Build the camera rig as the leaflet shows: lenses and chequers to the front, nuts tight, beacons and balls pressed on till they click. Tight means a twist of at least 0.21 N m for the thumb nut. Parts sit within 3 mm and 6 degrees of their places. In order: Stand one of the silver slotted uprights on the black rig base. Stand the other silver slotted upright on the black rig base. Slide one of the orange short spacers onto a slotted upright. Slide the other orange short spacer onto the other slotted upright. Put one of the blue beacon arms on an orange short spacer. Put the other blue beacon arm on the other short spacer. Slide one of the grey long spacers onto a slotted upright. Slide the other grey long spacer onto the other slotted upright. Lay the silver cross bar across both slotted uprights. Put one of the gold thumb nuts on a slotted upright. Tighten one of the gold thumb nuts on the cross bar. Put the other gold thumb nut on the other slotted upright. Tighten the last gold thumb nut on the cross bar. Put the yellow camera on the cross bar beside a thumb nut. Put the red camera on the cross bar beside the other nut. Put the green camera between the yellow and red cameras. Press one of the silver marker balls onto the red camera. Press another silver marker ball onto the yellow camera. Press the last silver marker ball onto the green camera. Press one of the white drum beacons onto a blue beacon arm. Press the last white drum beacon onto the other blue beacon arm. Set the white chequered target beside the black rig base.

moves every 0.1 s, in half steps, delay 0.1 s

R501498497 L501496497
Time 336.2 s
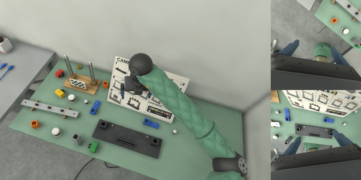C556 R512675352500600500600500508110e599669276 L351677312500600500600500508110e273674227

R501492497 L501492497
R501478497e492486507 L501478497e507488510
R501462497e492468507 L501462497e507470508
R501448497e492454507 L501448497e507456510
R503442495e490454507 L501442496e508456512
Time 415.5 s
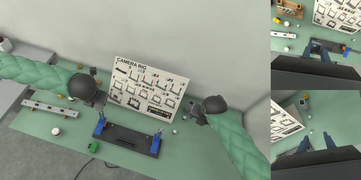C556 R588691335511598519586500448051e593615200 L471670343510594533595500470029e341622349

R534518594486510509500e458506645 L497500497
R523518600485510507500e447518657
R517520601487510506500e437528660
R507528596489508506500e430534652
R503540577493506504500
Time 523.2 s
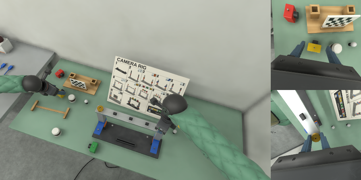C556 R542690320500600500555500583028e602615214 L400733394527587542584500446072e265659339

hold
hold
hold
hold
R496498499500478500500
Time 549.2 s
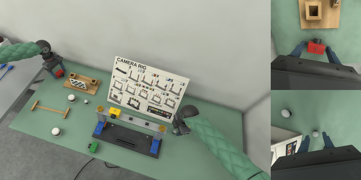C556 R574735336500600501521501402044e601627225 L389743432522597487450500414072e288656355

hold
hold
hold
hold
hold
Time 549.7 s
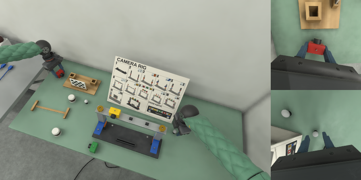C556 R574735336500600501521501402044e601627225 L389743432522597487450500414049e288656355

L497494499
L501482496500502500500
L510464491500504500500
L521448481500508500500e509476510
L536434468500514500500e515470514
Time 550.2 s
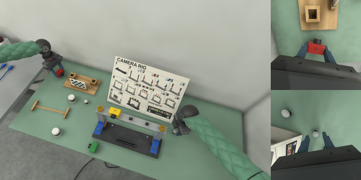C556 R574735336500600501521501402044e601627225 L390740431522597487449500414049e288655355

L551422457499518498500e520468517
L561424447499522498500e527470521
L568426443500524500500
L573434437500524500500
L574444437498524501500
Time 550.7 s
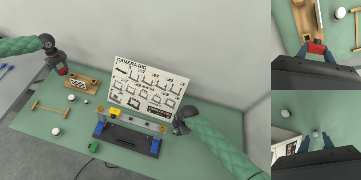C556 R574735336500600501521500402044e601627225 L404721420519597484435500424049e290647358

L578450434498524501500e557484528
L580454433500524500500e562484529
L583456430499524498500e566482530
L585458429499524498500
L581458432500522500500
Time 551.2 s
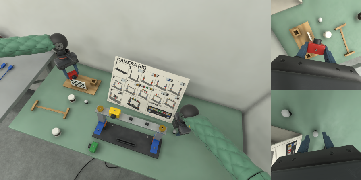C556 R574735336500600501521501402044e601627225 L425709403515597480420500440049e300643363

L584456427500524500500
L581456431497524499500e586486527
L580458433497522499500e590482526
L581458432500522500500e596484524
L581458431500524500500e597484522
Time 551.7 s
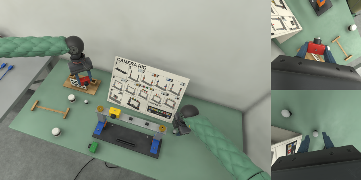C556 R574735336500600501521501402044e601627225 L445699387511597477410500456049e317639369

L581456431499524498500
L581456431499524498500
L580458433500524500500
L581458432500524500500e616480510
L581458432500522500500e615476506
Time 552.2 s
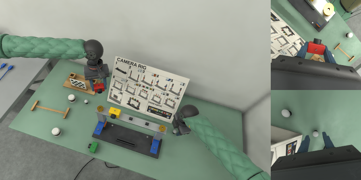C556 R574735336500600501521501402044e601627225 L469687368505597475403500478049e338635373

L580456433499522498500e616474501
L581460431499524498500
L583460430500524500500
L583470430500522500500
L585480429499522498500e628488481
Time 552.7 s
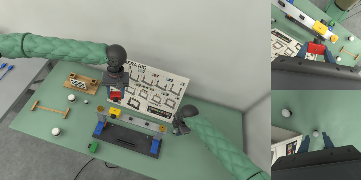C556 R574735336500600501522501402044e601627225 L491677351500597474400499499049e363629374

L583492430499524498500
L586500427502524499500
L583510430502522499500
L578516436499520498500e618508461
Re499504504 L562522449499518498500
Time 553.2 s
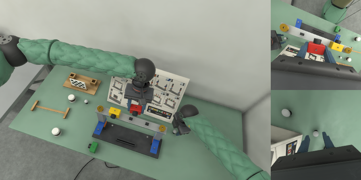C556 R574735336500600501522501402044e601627226 L513675333494597475402499519049e390628368

L542524461499512498500e575514470
L524526476500506500500
R498490501500500500500 L509510489
L499512496
hold
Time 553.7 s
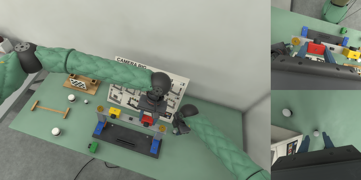C556 R573735337500600500522500402044e601626226 L524681324492596475404499529049e403631363

R497498499
hold
hold
hold
hold
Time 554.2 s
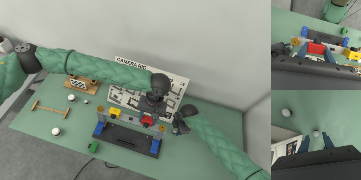C556 R573735337500600500522500402044e601626227 L524682324492596475404500528049e403631363

hold
hold
L499496496
L500496494
hold
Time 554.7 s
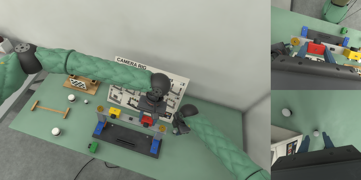C556 R573735337500600500522500402044e601626227 L524682324492596475404500528049e403631363

hold
hold
hold
hold
hold
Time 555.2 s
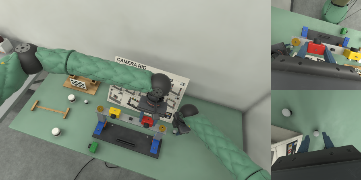C556 R573735337500600500522500402044e601626227 L525682324492596475404500528049e403631363

L498500501
L499504503
L501508502
L500510500
L499510498
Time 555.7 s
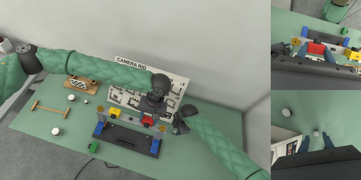C556 R573735337500600500522500402044e601626227 L525683324492596475404500528049e403632363

L497510499
L497510499
L496510499
L496508499
L497508499
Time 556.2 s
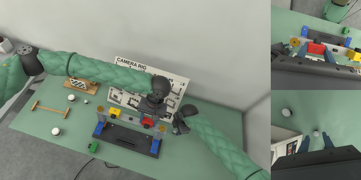C556 R573735337500600500522500402044e601626227 L525686325492596475404500528049e403634363

L497506499
hold
hold
L496500499500502500515
L495500497500502500513
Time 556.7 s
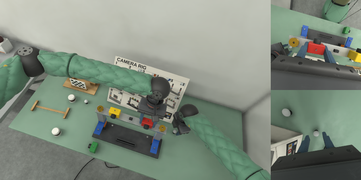C556 R573735337500600500522500402044e601626227 L525688325492596475404500528049e403635363

hold
L497498499
L497492499
L497482499
L495468497500498500500e519480494
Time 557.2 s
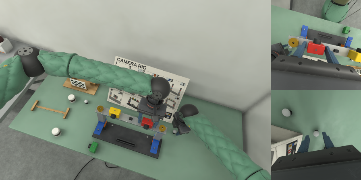C556 R573735337500600500522500402044e601626227 L525687325492596475404500529062e403635363

Re501510496 L491452497500496500500
L477446495500490500500
L462446491497482499500
L441468487496474499500
L431480482494468500500
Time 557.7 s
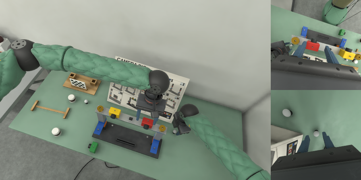C556 R574735337500600500522500402044e601627226 L521677324494596474402500522062e399628365

L422494478492462500500
L423506480492462500500
L423512482492462500500
L423514482494460500500e429518514
L421516481494460500500e430512511
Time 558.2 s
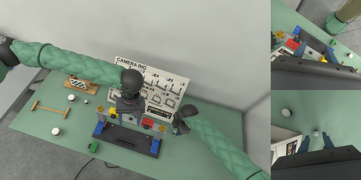C556 R573735337500600500522500402044e601627226 L503676319504595468400500490062e378632371

L421516481493462498500e425516509
L423520480493462498500e427524506
L428522483493462498500e428522504
L433536486493460498500e433528500
L444544488492462496500e444530497
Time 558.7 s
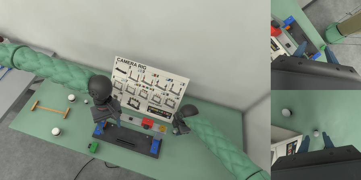C556 R574736336500600500522500402044e601627226 L484681314517593467410501456062e353637374

L453558490494462495500e454538494
L460568494494462495500
L467572494494462495500
L469576495494462495500
L469574495496462495500
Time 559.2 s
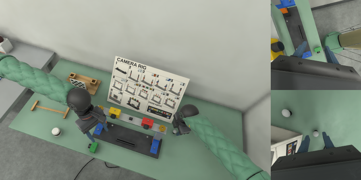C556 R574735336500600500521500402044e601627226 L473696312531590470431500428062e335647372

L469576495496460495500
L469576495498462494500
L470576497498464494500
L474578496498470494500e478562476
L480578498499478496500e489556478
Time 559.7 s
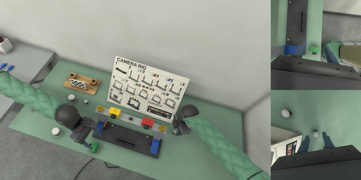C556 R574735336500600500521500402044e601627226 L465716311544588481459500409062e322663366

L489570497499486498500
L491558499
L496534501
L498518501
L497506499
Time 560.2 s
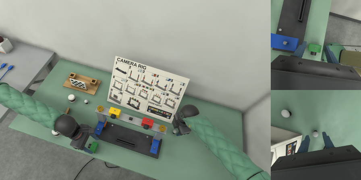C556 R574735336500600500521500402044e601627226 L463731311547587485470500405062e317673361

hold
hold
hold
hold
hold
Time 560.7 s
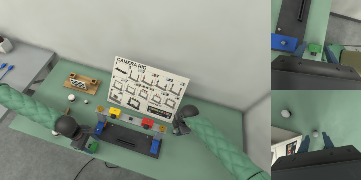C556 R574735336500600500521500402044e601627226 L463733311547587485469500405062e317674361

L496500501
L495502504
hold
hold
hold
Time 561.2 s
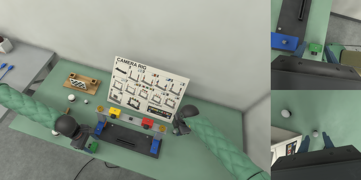C556 R574735336500600500521500402044e601627226 L463733311547587485469500405062e316674361

L497510499501498497500
L497524497
L497536497499498498500
L497540499
L497534499500498500500
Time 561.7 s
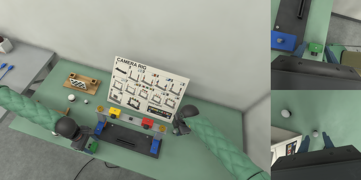C556 R574735336500600500521500402044e601627226 L463737311548586486470501404062e316677359

L498522501
L497510499
hold
hold
L497498499500500500476
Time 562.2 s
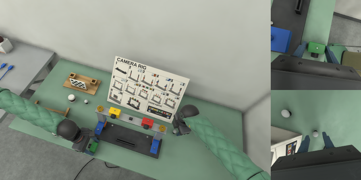C556 R574735336500600500521500402044e601627226 L462743311548586486471501404062e315680358

hold
hold
hold
L497498499
L497488499
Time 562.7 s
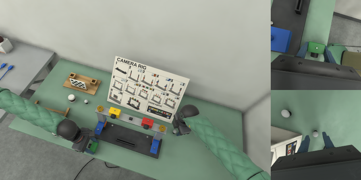C556 R574735336500600500521500402044e601627226 L462743311548586486471501404049e316680358

L498472501
L500448500500498500500e522474518
L503430501500494500500e526468521
L508418504500486500500e529470520
L513416507500478500500e535478518
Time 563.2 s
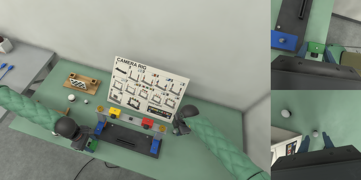C556 R574735336500600500521500402044e601627226 L463735311548586487472501404049e316675360

L520420510499470498500e545488515
L524426511499464498500e553492517
L525430513500462500500
L525428513500462500500
L526428515500460500500
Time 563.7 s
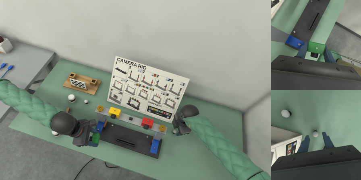C556 R574735336500600500521500402044e601627225 L468715314551586498497500400049e323671364

L525428513500460500500
L524430511502460499500
L523428514502460499500
L523428514500460500500
L524428511500460500500e591466515
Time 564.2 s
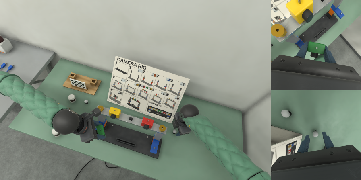C556 R574735336500600500521500402044e601627225 L475695318547586518535500407049e338667367

L524430511500460500500
L526432515502460499500
L533442517500460500500
L540450519500462500500
L550462520500460500500e602462499
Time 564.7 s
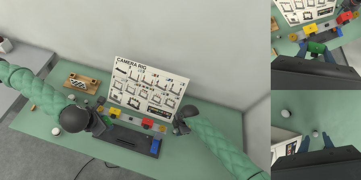C556 R574735336500600500521500402044e601627226 L482679322539586532563500423049e357659370

L555476522502462499500e599430500
L560490523502462499500e593406502
L560500525499462498500e591400496
L553514523499464498500e583426491
L546524519499468498500e577470484
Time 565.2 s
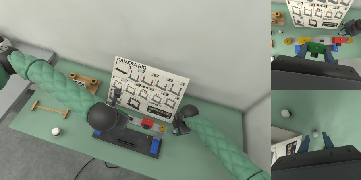C556 R574735336500600500522500402044e601627226 L496673328525586544587500450049e377641371

L534532514500476500500e565508481
L521532508500484500500e550520484
L509524503
L500512500
L497504499
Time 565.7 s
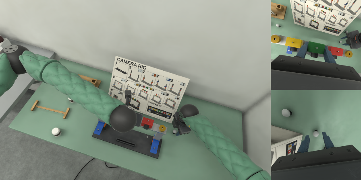C556 R574735337500600500522500402044e601627226 L506681332515587548596500471049e387639368

hold
hold
hold
hold
hold
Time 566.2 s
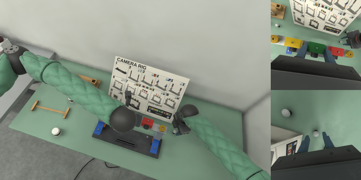C556 R574735337500600500522500402044e601627226 L506681332515586548596500471049e387640368

L499498496
hold
hold
hold
hold
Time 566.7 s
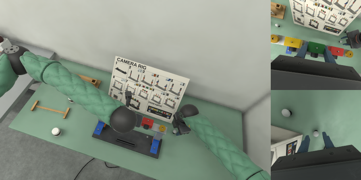C556 R574735337500600500522500402044e601627226 L507681332515586548596500471049e387640368

hold
hold
L497500499
L500504500
L500508500
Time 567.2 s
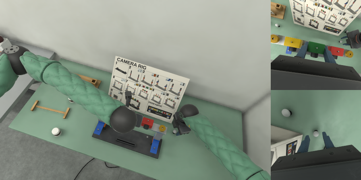C556 R574735337500600500522500402044e601627226 L507681332515586548596500471049e387640368

L499510498
L497510499
L497510499
L497510499
L497512497
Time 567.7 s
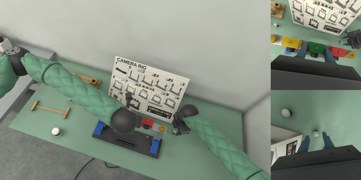C556 R574735337500600500522500402044e601627226 L507684332515586548596500471049e387642368

L497510497
L497510499
L497506499
hold
hold
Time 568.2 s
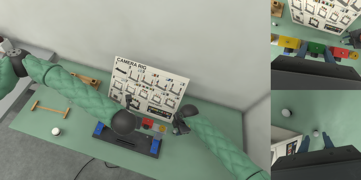C556 R574735337500600500522500402044e601627226 L507687332515586548596500471049e387644368

R498508494
R501520491
R502530493
R499532498
R496526499
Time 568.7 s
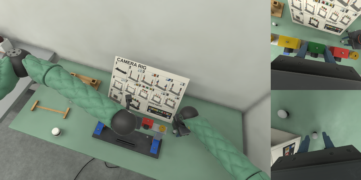C556 R574739336500600500522500402044e601628226 L507687332515586548596500471049e387644368

R496516499
R497504499
hold
R497498499500500500466 L497500499500498500514
R497498499 L497500499500498500513
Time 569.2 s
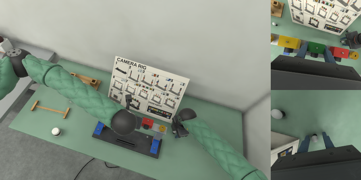C556 R574743336500600500522500402044e600630228 L507687332515586548596500471049e387644368

hold
hold
R497496499 L497496499
R496486499 L497486497
R493472498 L497474497
